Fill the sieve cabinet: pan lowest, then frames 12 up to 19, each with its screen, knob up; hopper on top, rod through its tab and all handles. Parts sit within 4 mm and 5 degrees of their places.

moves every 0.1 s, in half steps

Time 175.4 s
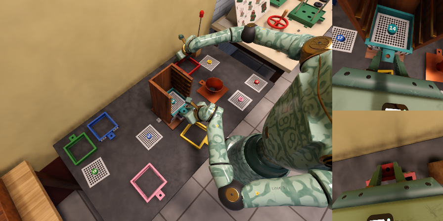C562 R516716462465587536572500570031e606652440 L518697352456578545572500569041e552657254

R501454499 L464500534501500501514
R503468500 L481498518
L494496505
L503490500501500501500
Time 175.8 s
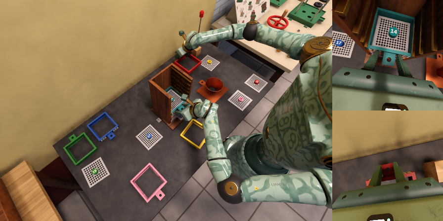C562 R516710461465587536572500570031e607649441 L515697354456577545572500570050e552656259

L509484492
R500500500 L520476481
L528468471
L525472474
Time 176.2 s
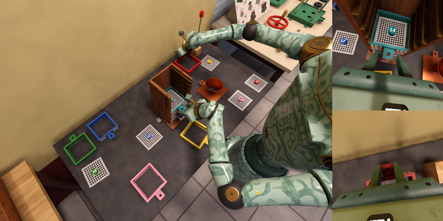C562 R516710462465587536572500570031e607649441 L519692351455577546572500569050e551655254

L516480482
L509488492
hold
hold
hold
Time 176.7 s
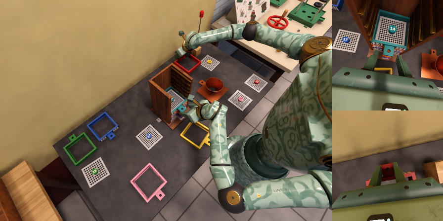C562 R516711462465587536572500570031e607649441 L521689349455577546572501569050e551653252

R501492499 L501494501
R501480499e503498492 L503482500e507490502
R500462500e506492483 L501464499e517482503
R501448499501500501500e505482479 L501450499e520474503
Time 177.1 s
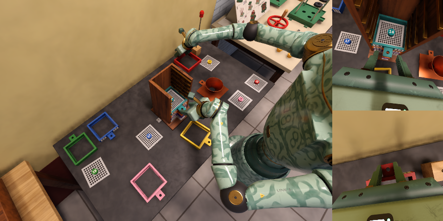C562 R516705462465587536572500570031e607649440 L521684349456577546572501569050e552651252

R501442499e505478482 L503444497e518468505
R500450500e502476482 L501450499e517468503
R500460500e501474483 L500460500e517468503
R501460499e499472482 L500462500e515468505
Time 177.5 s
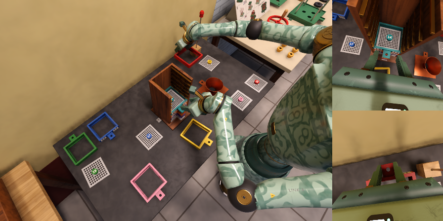C562 R516695462465586536572500570031e608643436 L521674349456577546572500569050e556644253

R501460499e499472482 L503460500e517468503
R501458499e499472479 L501460499e517470503
R501464499e497476476 L500464500e518472505
R500474500e495476472 L500474500e520476506
